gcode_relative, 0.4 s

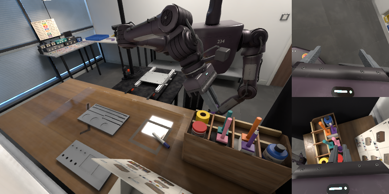R 573 -114 1286, 29 49 -82, 82 -57 -4, 13. L 17 271 614, -20 66 -72, 71 60 36, 110. Base. Camera 906 -270 1576, -79 -13 -60, -9 99 -10

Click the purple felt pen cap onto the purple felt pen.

T1 G91 G1 X12.4 Y76.2 Z-17.4 A2.4 B-4.1 C8.8 S0.1
T2 G91 G1 X0.3 Y0.7 Z-0.3
